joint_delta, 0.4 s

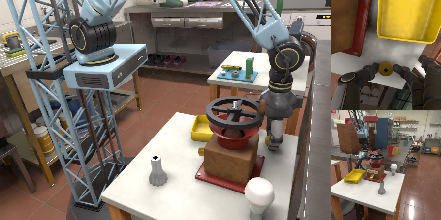R joints 23 46 15 100 -17 37 -93, 730 -141 859, 0 0 -100, -8 100 0, 33, tips 0 -29 176, 30 95 177, 0 27 178, -30 94 177. Torso joints 519. Camera 647 -838 1357, -31 81 -50, 95 31 -8

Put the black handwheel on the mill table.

R500500500500500500500514t500493500i500524486m500508500r500524486
